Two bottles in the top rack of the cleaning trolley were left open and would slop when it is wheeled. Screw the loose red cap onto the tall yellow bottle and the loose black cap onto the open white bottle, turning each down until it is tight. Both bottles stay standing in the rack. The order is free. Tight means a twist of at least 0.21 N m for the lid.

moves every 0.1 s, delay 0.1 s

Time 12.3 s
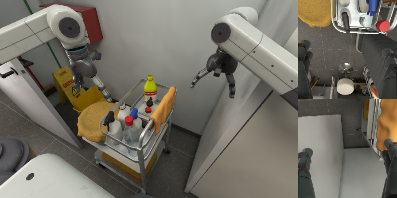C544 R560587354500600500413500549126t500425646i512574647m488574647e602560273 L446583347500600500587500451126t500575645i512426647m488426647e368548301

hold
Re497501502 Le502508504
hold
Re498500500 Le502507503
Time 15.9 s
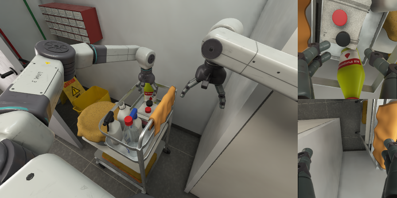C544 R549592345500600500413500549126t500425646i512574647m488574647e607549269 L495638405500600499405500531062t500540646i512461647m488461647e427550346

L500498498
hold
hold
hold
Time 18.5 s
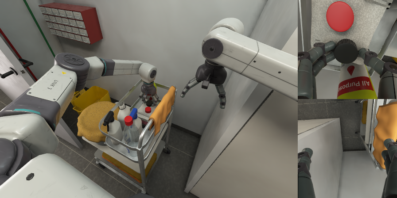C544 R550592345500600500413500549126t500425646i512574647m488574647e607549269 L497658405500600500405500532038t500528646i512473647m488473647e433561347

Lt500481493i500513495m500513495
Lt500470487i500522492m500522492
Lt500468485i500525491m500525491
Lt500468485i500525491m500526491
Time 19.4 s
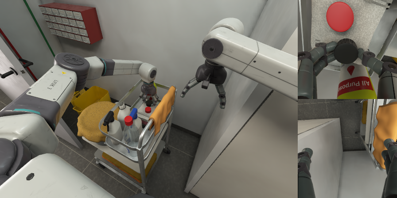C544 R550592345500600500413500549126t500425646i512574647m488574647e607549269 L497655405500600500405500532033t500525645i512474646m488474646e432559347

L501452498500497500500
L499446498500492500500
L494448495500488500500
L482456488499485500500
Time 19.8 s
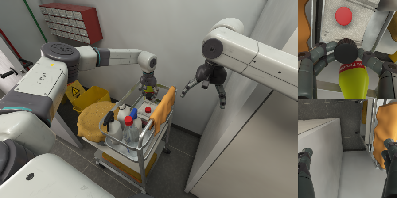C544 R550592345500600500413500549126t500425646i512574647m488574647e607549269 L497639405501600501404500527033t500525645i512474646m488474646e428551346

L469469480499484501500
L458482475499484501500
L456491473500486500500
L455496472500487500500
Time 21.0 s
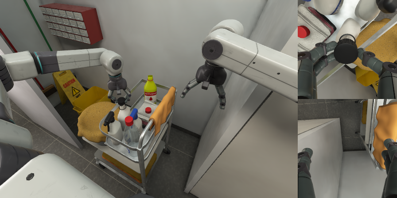C544 R550592346500600500413500549126t500425646i512574647m488574647e608550269 L459630384500600500402500478033t500524645i512474646m488474646e388548326

hold
L500498498
L499500497504500498500
L498503497508500496500
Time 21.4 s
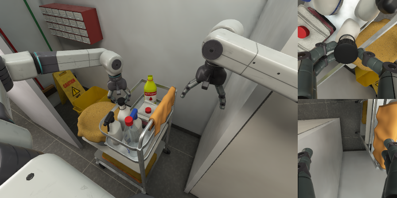C544 R550592345500600500413500549126t500425646i512574647m488574647e608550269 L459630383500600500402500478033t500524645i512474646m488474646e388548326

L497504496510500495500
L498503496508500496500
L500502497
L501502500
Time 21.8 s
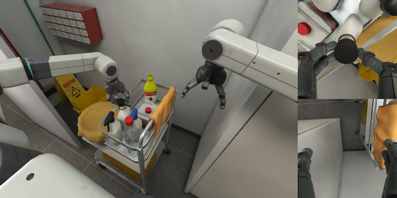C544 R550592346500600500413500549126t500425646i512574647m488574647e608550269 L459632383506599512403509478033t500524645i512474646m488474646e382550321

L502502501
L502502501499500500500
L501502500497500501500
L500502500496500502500
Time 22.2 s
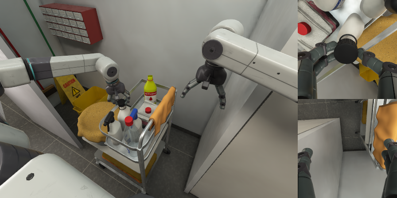C544 R550592346500600500413500549126t500425646i512574647m488574647e608550269 L459634383506599511403509478033t500525645i512474646m488474646e383550322

L501503499495500503500
L501504499495500503500
L501504499496500503500
L501504499496500502500
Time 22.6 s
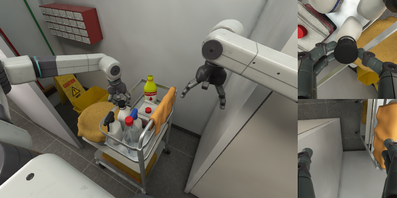C544 R550592345500600500413500549126t500425646i512574647m488574647e608550269 L459636384502600504403503478033t500525645i512474646m488474646e386550325

L501503499497500502500
L501501499498500501500
hold
hold
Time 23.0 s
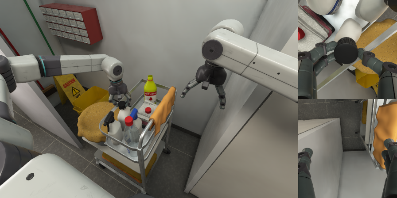C544 R550592345500600500413500549126t500425646i512574647m488574647e608550269 L459638384500600500402500478033t500525645i512475646m488474646e389550327

L500498498500502500500
L500501499500511500500
L500503499500522501500
L500506499500535501500
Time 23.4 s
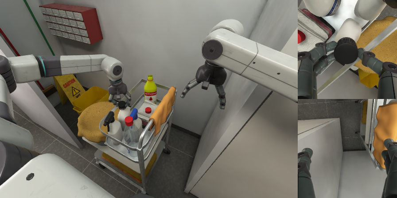C544 R550592345500600500413500549126t500425646i512574647m488574647e608550269 L459638384501600500401501487033t500525645i512475646m488474646e389550328

L500508499500544500500
L500510499500548500500
L500510499500549501500
L500511498500549501500
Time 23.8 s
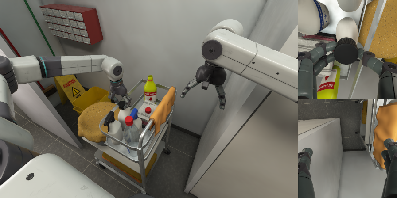C543 R550592346500600500413500549126t500425646i512574647m488574647e607550270 L459638385501600500411501546033t500524644i512475646m488474646e389551329

L500511498500549501500
L499512498500549501500
L499511498500549501500
L499511498500550501500
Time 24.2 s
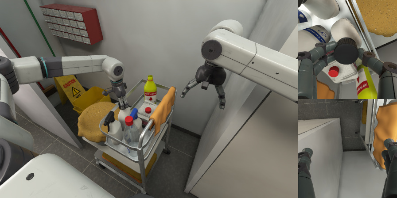C543 R550592346500600500413500549126t500425646i512574647m488574647e607550270 L460638385501600501461500592033t500524644i512475646m488474646e389552329

L499512497500548501500
L499511497500549501500
L499511497500549501500
L499512497500548501500
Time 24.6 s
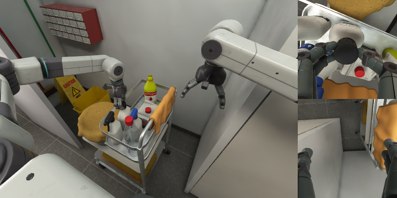C543 R550592346500600500413500549126t500425646i512574647m488574647e607550270 L460638385501600500528500596033t500524644i512475645m488475646e389552329

L499512497500548501500
L499511496500549501500
L499511496500549501500
L499512496500548501500
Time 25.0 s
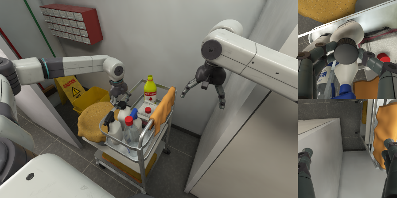C543 R550592346500600500413500549126t500425646i512574647m488574647e607550270 L460639385500600500582500557033t500524644i512475645m488475646e389553329

L498512496500549500500
L498512496500549500500
L498512496499550500500
L498512496499548501500
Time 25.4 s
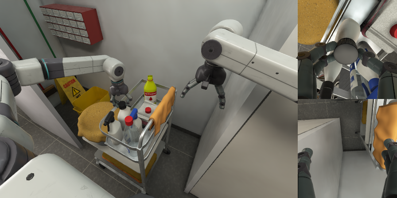C543 R550592346500600500413500549126t500425646i512574647m488574647e607550270 L460639385500600501600500493033t500524644i512475645m488474646e389554329

L498512496499548500500
L498512496500546500500
L498512497500542500500
L498511497499535500500
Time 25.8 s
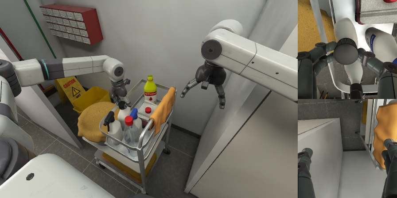C543 R550592346500600500413500549126t500425646i512574647m488574647e607550270 L460639385500600501575501434033t500524644i512475645m488474646e389554329

L498512497499529501500
L498512497499523501500
L498512497499521501500
L498512497499520500500
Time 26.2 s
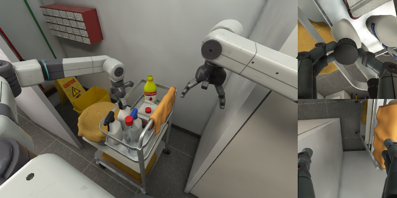C543 R550592346500600500413500549126t500425646i512574647m488574647e607550271 L460639385500600501545501411033t500524644i512475645m488474646e389555329

L498512497499517500500
L498512497499512500500
L500499500500497500500
hold
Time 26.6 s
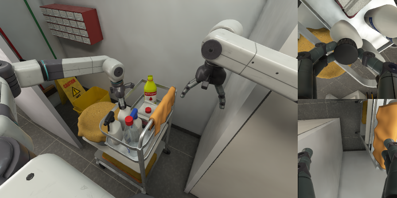C543 R550592346500600500413500549126t500425646i512574647m488574647e607550271 L460639385501600501528501404033t500524644i512475646m488475646e389555328

hold
hold
hold
L500498498
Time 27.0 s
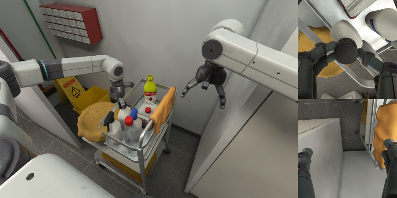C544 R550592346500600500413500549126t500425646i512574647m488574647e607550269 L460638384500600501533501406033t500524644i512474646m488474646e388555327

hold
hold
hold
hold
Lt500474489i500522493m500522493
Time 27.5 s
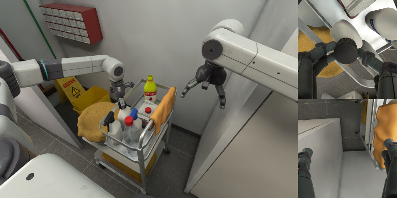C544 R550592345500600500413500549126t500425646i512574647m488574647e608550269 L460638384500600501533501406033t500524644i512474646m488474646e388555327

Lt500488497i500509498m500510498
L500500499t500501500i500499500m500500501
L500501499t500501500m500499500
L500501498t500501500i500498500m500498500
Lt500501500i500498500m500498500
Lt500504500i500495500m500495500
Lt500511500i500489500m500490500
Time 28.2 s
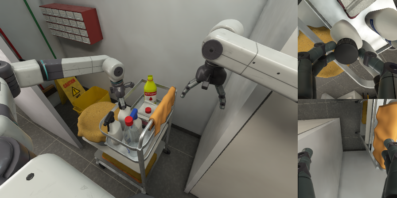C544 R550592346500600500413500549126t500425646i512574647m488574647e608550269 L460639384501600501533501406039t500528645i512472646m488472647e388555327

Li500491500m500492500
Li500494500
hold
hold
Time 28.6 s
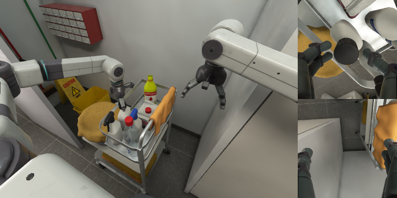C544 R550592345500600500413500549126t500425646i512574647m488574647e608550269 L460639384501600501533501406057t500537645i512463646m488464647e388555327

Lt500500501
hold
L500498499
hold
L501496499
L501484498
L501469498500499500500
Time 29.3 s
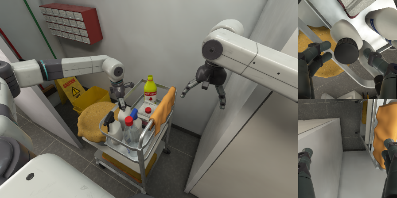C544 R550592345500600500413500549126t500425646i512574647m488574647e608550269 L460638384500600501533501406058t500538646i512463646m488463647e388555327

L507463500500485500500
L516469502500466500500
L528478505500454501500
L536487507499453501500
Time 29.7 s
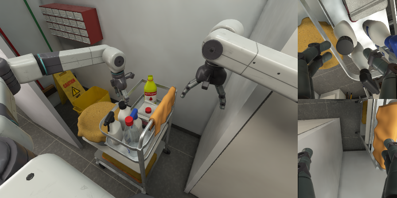C544 R550592345500600500413500549126t500425646i512574647m488574647e608550269 L464626385500600501561501421058t500538646i512463646m488463647e389553328

L543494508499453500500e535496525
L545498508500452500500
L546503508501452500500
L545510507500453500500
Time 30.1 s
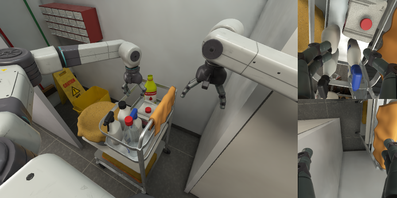C544 R550592345500600500413500549126t500425646i512574647m488574647e607550269 L481624388499600500597501476058t500538646i512463646m488463647e401551336

L538523506500460500500
L528534504500470500500
L515533502501483500500
L505523500
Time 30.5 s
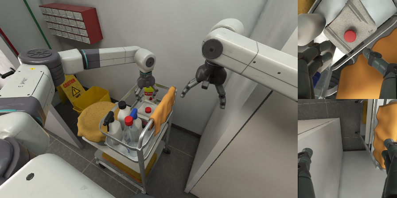C544 R550592345500600500413500549126t500425646i512574647m488574647e607549269 L495634391499600499596501526058t500538646i512463646m488463647e416555343

L501512499501499499500
hold
hold
hold
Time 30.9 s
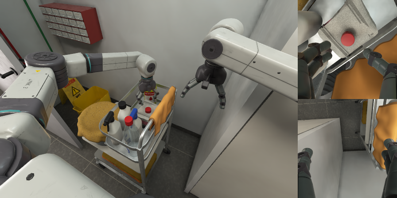C544 R550592345500600500413500549126t500425646i512574647m488574647e607549269 L496639391500600499596500529058t500538646i512463646m488463647e418557344

hold
hold
R500498498e498502502 Le502501501
R500497498e499505503 L500497498e500504501
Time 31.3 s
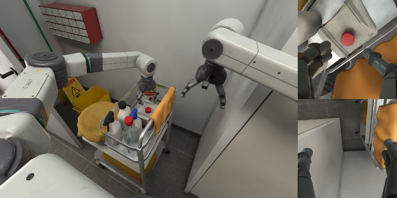C544 R550592345500600500413500549126t500425646i512574647m488574647e607549269 L496639392500600500596500529058t500538646i512463646m488463647e418557344

Re499508504 L500497498e499508502
Re499510504 Le498512502
Re499511505 Le498513502
Re499511505 Le498514503
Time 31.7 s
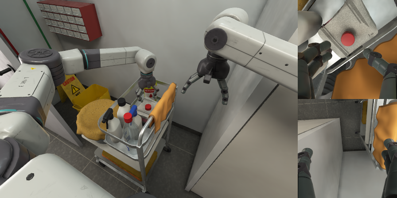C544 R549586344500600500413500548126t500425646i512574647m488574647e607547268 L495634390500600500596500529058t500538646i512463646m488463647e416554343

Re499514506 Le498516503
Re499513506 Le498515503
Re499511506 Le499514503
R500499498e499512506 L500498498e499515503
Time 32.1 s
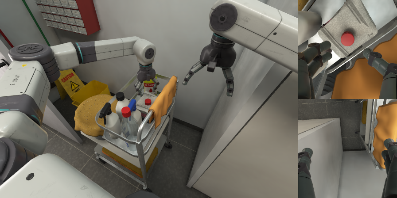C546 R547577341500600500413500549126t500425646i512574647m488574647e605542267 L493624387500600500596500529058t500538646i512463646m488463647e413551340

Re499511506 Le500514503
R501499498e499508505 L500498499e501510503
R501499498e499506504 L501499499e503507503
hold
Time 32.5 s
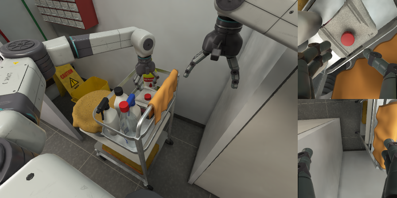C547 R546570338500600500413500548126t500425646i512574647m488574647e604539266 L492617384500600500596500529058t500538646i512463646m488463647e410549338

L500499498
hold
hold
hold
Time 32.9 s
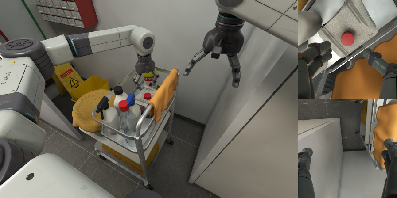C547 R545569338500600500413500548126t500425646i512574647m488574647e604539266 L491616384500600500596500529058t500538646i512463646m488463647e409549338

L501509499t500499500i500501501m500501500
L502518499i500500501
L502527499t500491498i500507499m500507499
L502529499501499500500t500498500i500502500m500502500
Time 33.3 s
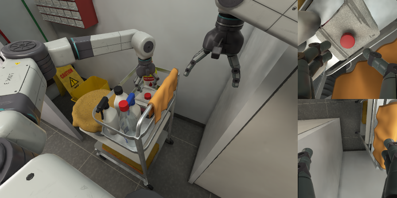C547 R546569338500600500413500548126t500425646i512574647m488574647e604539266 L492622384500600500596500529057t500537646i512463647m488464647e410550339

L501530498t500494499i500505499m500505499
L501525498t500501501i500501501m500500501
L501517498500500500500i500501500
L501510498
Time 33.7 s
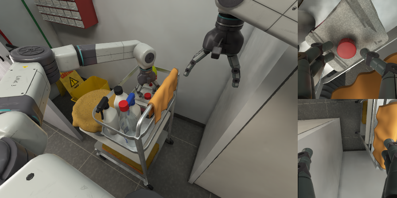C547 R545569338500600500413500548126t500425646i512574647m488574647e604539266 L492633384500600500596500530048t500533645i512467646m488468646e412554339

L500504499t500501500
hold
hold
Lt500497500i500502501m500503500
Lt500491500i500508501m500509500
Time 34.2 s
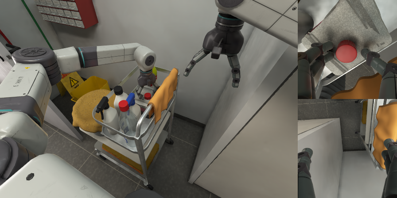C547 R545569338500600500413500548126t500425646i512574647m488574647e604539266 L492636384500600500596500530050t500534646i512467646m488467647e412555339

Lt500488500i500512500m500513500
Lt500488500i500513500m500512500
Lt500492498i500507498m500507498
Lt500481492i500513495m500515494
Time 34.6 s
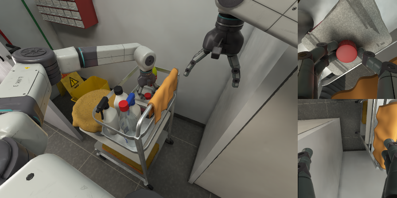C547 R545569338500600500413500548126t500425646i512574647m488574647e604540266 L492636384500600500596500530031t500525646i512477647m488476648e412555339

Lt500470485i500521491m500523490
Lt500469485i500523491m500525490
Lt500469485i500525491m500526490
Li500525490m500527489
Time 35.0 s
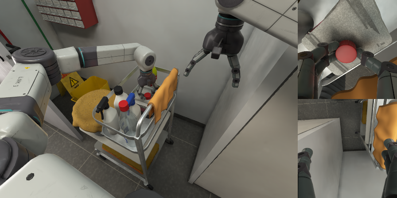C547 R545569338500600500413500548126t500425646i512574647m488574647e604540266 L492636384500600500596500530028t500522645i512478646m488477646e412555339

Lt500475489i500521493m500523492
L501496498t500478491i500517494m500519493
L501486499
L501473499500499500500
L500459499500491500500
L500451498500481500500
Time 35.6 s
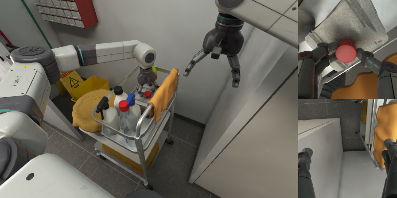C547 R545569338500600500413500548126t500425646i512574647m488574647e604540266 L492631384500600500595500530028t500522645i512478646m488477646e411554339

L500450498500466501500e500482500
L501454499500453501500
L501459500500447501500t500475489i500520493m500522492
L501458501500444500500t500472487i500522492m500524491
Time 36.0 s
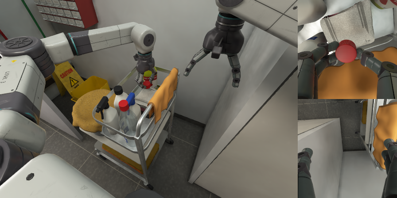C547 R545569338500600500413500548126t500425646i512574647m488574647e604539267 L492612384500600500574500567028t500522645i512478646m488477646e410547339

L501462504500443500500t500469485i500525490m500526489
L500468509500444501500e509488502
L501473515500444501500t500470485e514488504
L502478519500445500500m500526490e516491505
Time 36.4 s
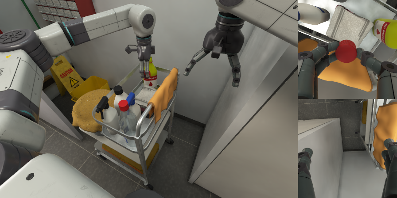C547 R545569338500600500413500548126t500425646i512574647m488574647e604539266 L492597386500600500504500600028t500522645i512478646m488477646e411542339

L503485525500445500500e519496506
L503489530500444500500e523496507
L503494534500445501500
L503496537501446501500
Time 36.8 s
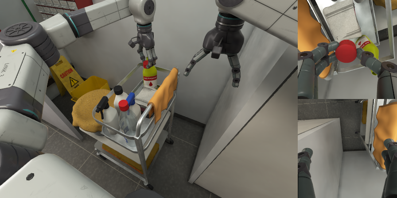C547 R545569338500600500413500548126t500425646i512574647m488574647e604539266 L493591397500600499432501573027t500522645i512478646m488477646e418539341

L503499538501446500500
L502500538501445500500
L502504535501447500500
L503508531501450501500
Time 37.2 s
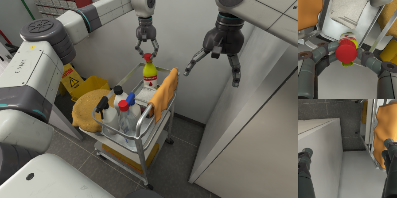C547 R545569338500600500413500548126t500425646i512574647m488574647e604539266 L494590413500600499400501504027t500522645i512478646m488477646e431539343

L502508523501462500500
L501506514501475500500
L500502505501488500500t500472487i500523491m500524491
L500500500t500478491i500518494m500520493
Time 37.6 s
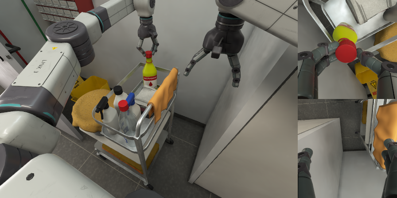C547 R545569338500600500413500548126t500425646i512574647m488574647e604539266 L495594424501600499413500451027t500522645i512478646m488477646e443541344

R500498498 L500499497501499500500t500479492m500519494
hold
hold
hold
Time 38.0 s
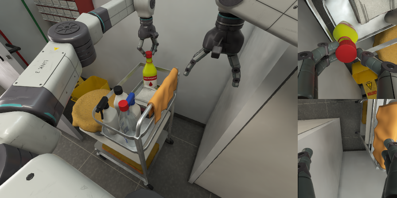C547 R545569338500600500413500548126t500425646i512574647m488574647e604539266 L495594424501600500415500447028t500523645i512478646m488477646e444542344

hold
hold
hold
L500498497
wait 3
L500499499503500499500
L499501499508500496500
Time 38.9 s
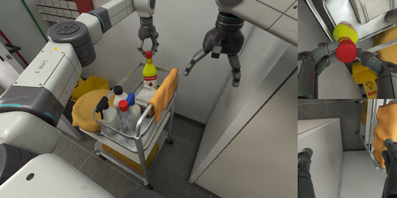C547 R545569338500600500413500548126t500425646i512574647m488574647e604539266 L495594424501600500415500447028t500523645i512478646m488477646e444542344

L498503499511500494500
L498503498509500495500
L500502498
L502501499
